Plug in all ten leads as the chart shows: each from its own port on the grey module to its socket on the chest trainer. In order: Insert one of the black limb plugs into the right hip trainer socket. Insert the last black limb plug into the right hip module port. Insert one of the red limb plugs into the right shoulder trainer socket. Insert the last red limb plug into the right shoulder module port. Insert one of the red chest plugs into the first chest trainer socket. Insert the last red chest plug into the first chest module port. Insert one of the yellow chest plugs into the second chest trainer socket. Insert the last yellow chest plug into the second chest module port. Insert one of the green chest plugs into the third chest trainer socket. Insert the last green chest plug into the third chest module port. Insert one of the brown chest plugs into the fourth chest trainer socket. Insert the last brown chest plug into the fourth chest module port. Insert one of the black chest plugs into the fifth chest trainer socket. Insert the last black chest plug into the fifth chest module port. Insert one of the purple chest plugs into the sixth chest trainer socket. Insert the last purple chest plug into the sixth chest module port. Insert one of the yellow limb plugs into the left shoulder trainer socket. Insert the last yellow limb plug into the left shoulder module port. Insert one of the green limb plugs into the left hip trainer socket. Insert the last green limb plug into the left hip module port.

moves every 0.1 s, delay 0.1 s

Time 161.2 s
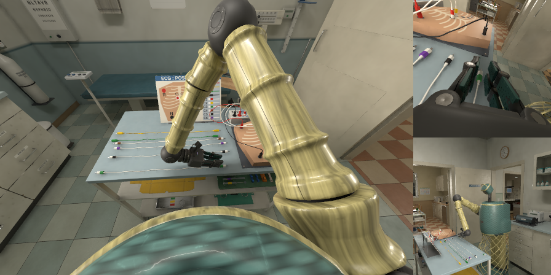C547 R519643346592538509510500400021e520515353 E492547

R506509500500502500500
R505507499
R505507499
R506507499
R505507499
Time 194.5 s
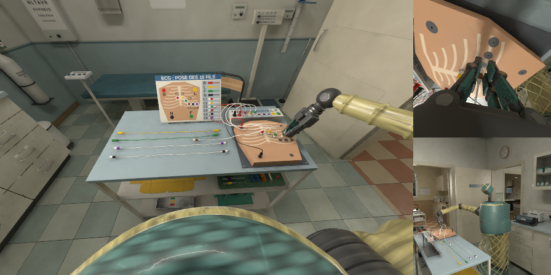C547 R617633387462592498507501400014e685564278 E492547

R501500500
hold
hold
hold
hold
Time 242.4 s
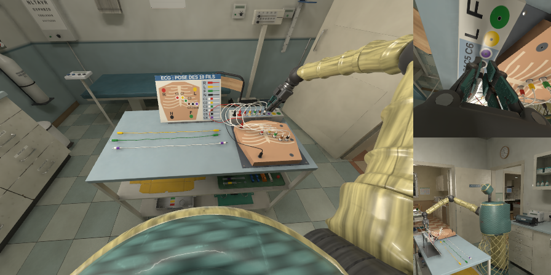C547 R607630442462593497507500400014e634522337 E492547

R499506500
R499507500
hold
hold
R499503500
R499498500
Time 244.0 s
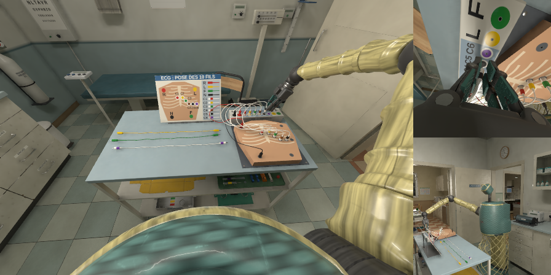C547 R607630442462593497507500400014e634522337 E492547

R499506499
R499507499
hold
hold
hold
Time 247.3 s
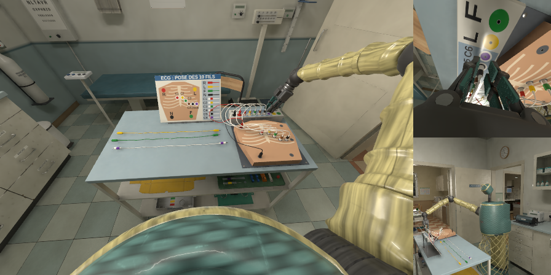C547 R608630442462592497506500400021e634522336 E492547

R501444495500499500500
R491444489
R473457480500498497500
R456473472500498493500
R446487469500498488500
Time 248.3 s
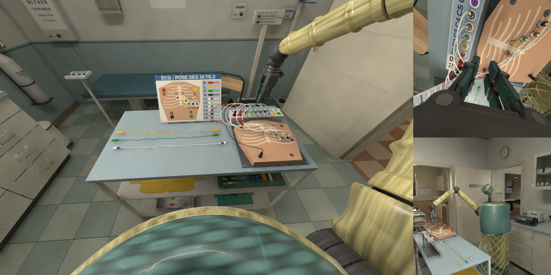C547 R579601421493600499511500401021e612484322 E492547

R444500471503498473500e450488512
R443501471503498473500e451497518
R444502470503498473500e452506524
R446504471503498474500e454514529
R451508474503498476500e456522533
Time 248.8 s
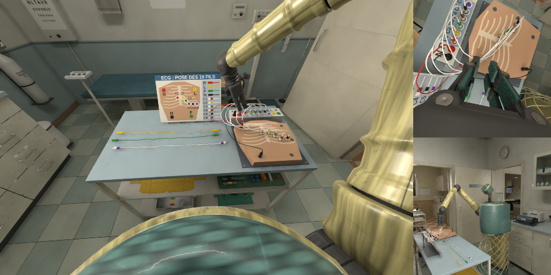C547 R546602403548588507515500401021e585479329 E492547

R455511476503499478500e448522530
R459518477503500478500e430519523
R462526479503500478500e416521517
R464534481503500479500e415528515
R471545484503500482500e422539517
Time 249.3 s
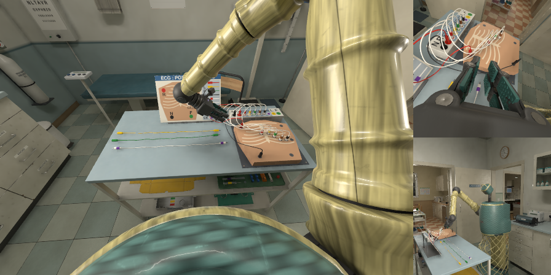C547 R524608391577562514518500402021e550490342 E492547

R479553487502500485500e434548519
R486554491501500491500e454548518
R491548495501500496500e472541515
R496536496e485529511
R499524497e492518507
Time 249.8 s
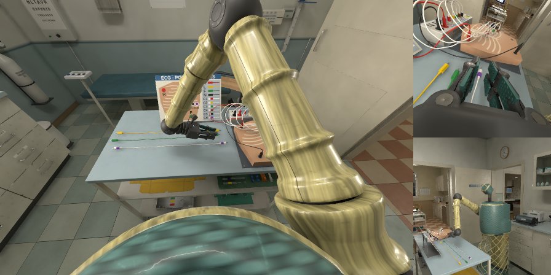C547 R512634384591538516518499402021e520513351 E492547

R499511499e497508503
R499503500
hold
hold
R505503500500502500500
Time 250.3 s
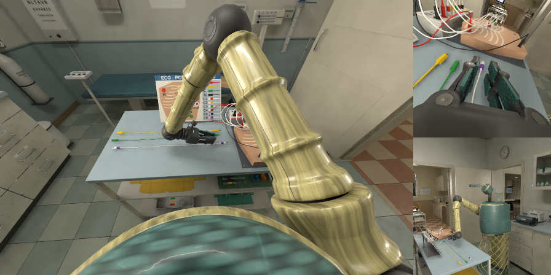C547 R511643383591538516518500402021e517518353 E492547

R511507501500504500500
R516511502500505500500
R518512502500504500500e511509508
R518508502e511506507
R517504502e510501504
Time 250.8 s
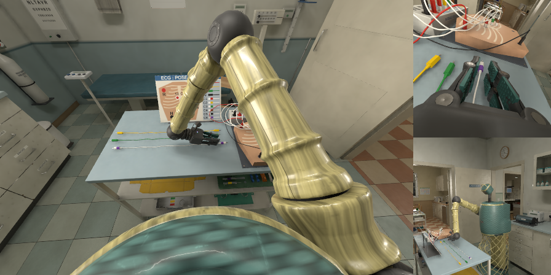C547 R518647384592538510511500401021e520521356 E492547

R516502501e509499502
R515502501e508499502
R510503501
R505505500
hold
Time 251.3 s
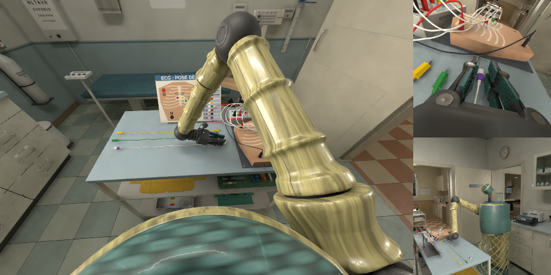C547 R525649385592538510511500401021e525521357 E492547

R501502500500500500490
R502502500499501500490
R502502500499500500490
R501502500500500500493
R501502499500500500493
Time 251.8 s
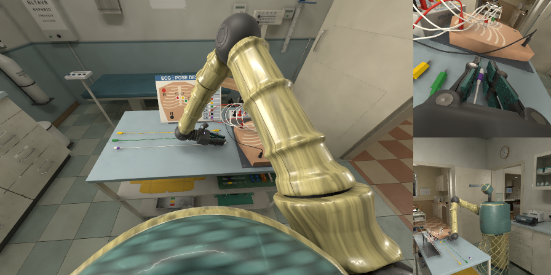C547 R526649385592538510511500401014e525522358 E492547

R501502500500500500493
hold
hold
R492500499
R482496498
R472486497e490495494
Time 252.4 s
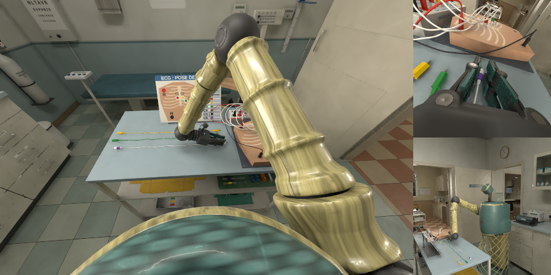C547 R525649385592537510511500401014e523522357 E492547

R469474496e492487491
R479458498e499473486
R491444499e510459481
R505438500499501504500e527451479
R516440502499501508500e543448478
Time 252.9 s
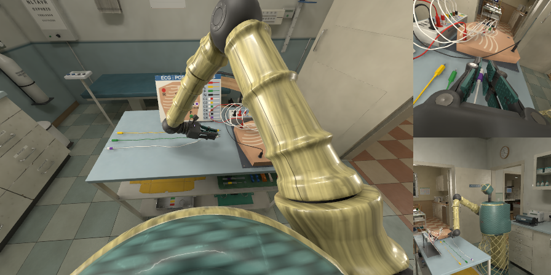C547 R514632383592538511511500401014e523510351 E492547

R530449503499501513500e563451479
R541459503498501517500
R546473503498500519500e577463476
R546485503498500519500e577475478
R545491503498501518500e582487481
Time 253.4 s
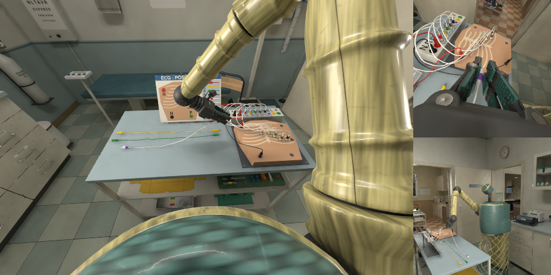C547 R530607385579561509511500401014e556485339 E492547

R545495503498501519500e585496480
R546499503499501519500e585503478
R545500503499500518500e584510476
R544500502499500518500e582515472
R543500502499501518500e579521470
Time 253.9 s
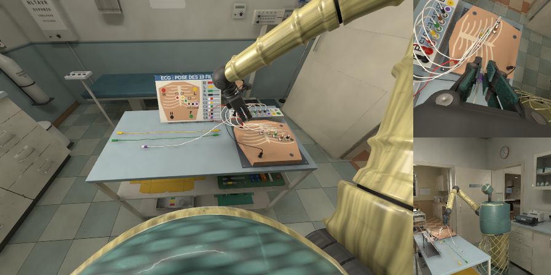C547 R552605387555583506510500400014e602484327 E492547

R544501502498501517500e576527468
R543501503498500517500e573533466
R543501503499500517500e570538464
R543501502499501517500
R543502501499501518500
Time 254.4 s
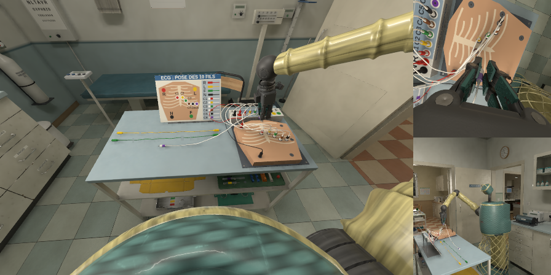C547 R578605388521598503509501400014e644500309 E492547

R542503502499500518500
R544503502499500518500e550558464
R546503502498501519500e545564465
R549504502498501519500
R554504502499500517500
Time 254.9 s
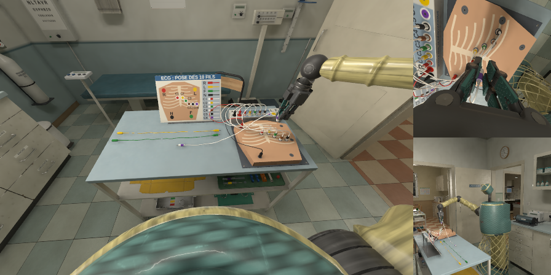C547 R602606390485599500508501400014e673530289 E492547

R555503502499500515500e523561474
R550503499499501510500e516558482
R541505496499501504500e510548487
R526507493e506536490
R512511490
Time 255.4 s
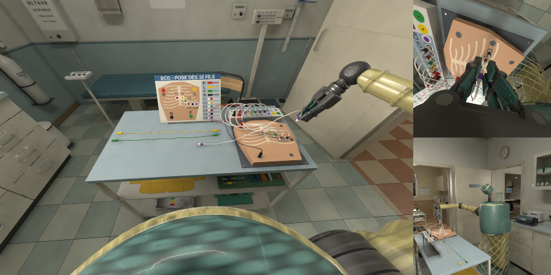C547 R629608391461592499507502400014e684562275 E492547

R501521490
R495531493500500499500
R493538496
R494538498
R496530498
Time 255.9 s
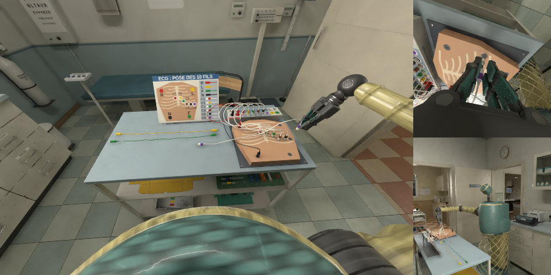C547 R629623386462592499507501400014e681573271 E492547

R497520499
R498510499
hold
hold
hold
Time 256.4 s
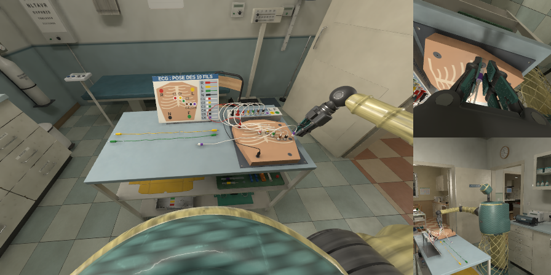C547 R628633386462592499507502400014e682574271 E492547

hold
hold
R502503501
hold
hold
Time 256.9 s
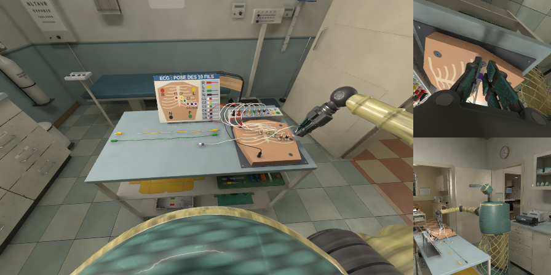C547 R631632387462593499507502400014e684574271 E492547

hold
hold
hold
hold
R498503498
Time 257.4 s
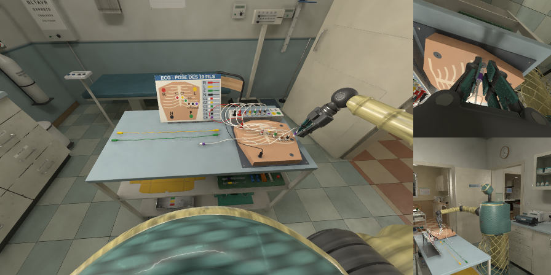C547 R633633387462592499507502400014e687574271 E492547

R496506497
R496506497
R498505498
R498506499
R498509499
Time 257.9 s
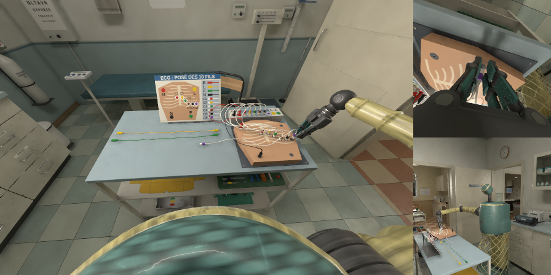C547 R632635386462592499507502400014e686575271 E492547

R498509499500500499500
hold
hold
hold
hold
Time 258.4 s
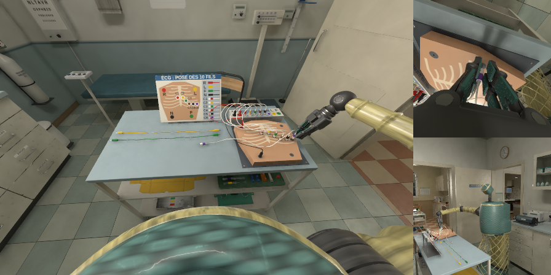C547 R633635387460592500507503400014e687576271 E492547

R500504500
R500499500
R500495502
R500491503
R499492502499500500500
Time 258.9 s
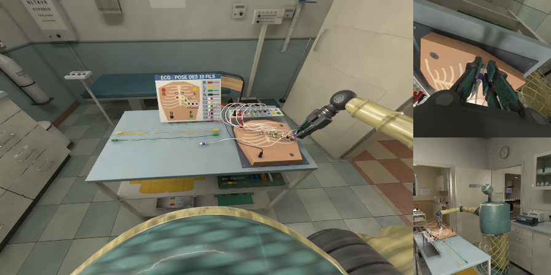C547 R632634387461592499507502400014e686575271 E492547

hold
R497498500
hold
R497498499
hold
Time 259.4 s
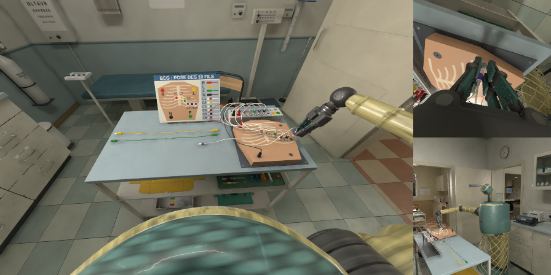C547 R631633387461592499507501400014e684573272 E492547

hold
hold
R497499499
R496499499
hold
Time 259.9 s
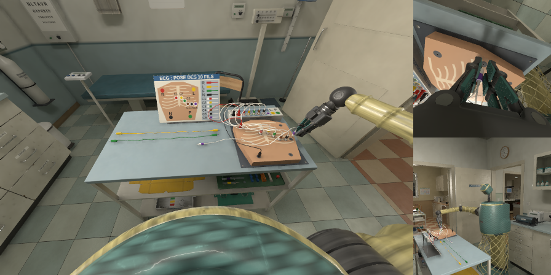C547 R630632387461592499507501400014e684573272 E492547

hold
hold
R501504498501500500500
R502507497
R502508497501500500500
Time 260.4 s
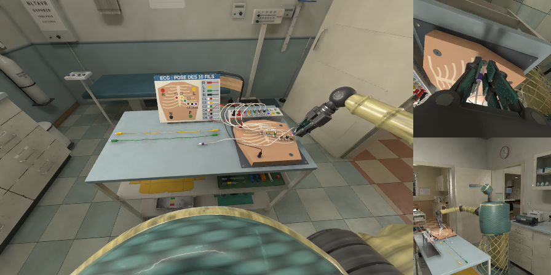C547 R630633387462592499507502400014e685574271 E492547

R501507499
R501507500
R501506500
R501506500500500499500
R501506500
